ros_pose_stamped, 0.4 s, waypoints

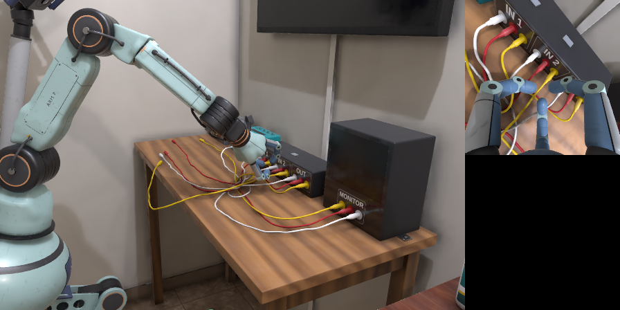R 596 -172 63, 70 19 -69, 31 -95 5, 24, tips 0 -19 132, 17 9 133, -20 11 134. Base. Camera 45 -1046 436, 42 85 -31, 90 -44 1
pose: {position: {x: 0.5960, y: -0.1719, z: 0.0631}, orientation: {x: -0.906, y: -0.154, z: -0.393, w: 0.039}}
gripper: {position: 0.0245}
thumb: {thumb_x: 0.0000, thumb_y: -0.0192, thumb_z: 0.1324}
index: {index_x: 0.0167, index_y: 0.0094, index_z: 0.1328}
middle: {middle_x: -0.0196, middle_y: 0.0106, middle_z: 0.1338}
base: {forward: 0.0000, left: 0.0000, turn_left: 0.000}

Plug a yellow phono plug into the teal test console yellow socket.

pose: {position: {x: 0.5362, y: -0.1004, z: 0.0788}, orientation: {x: -0.856, y: -0.342, z: -0.381, w: 0.072}}
gripper: {position: 0.0232}
index: {index_x: 0.0170, index_y: 0.0095, index_z: 0.1330}
middle: {middle_x: -0.0168, middle_y: 0.0097, middle_z: 0.1327}
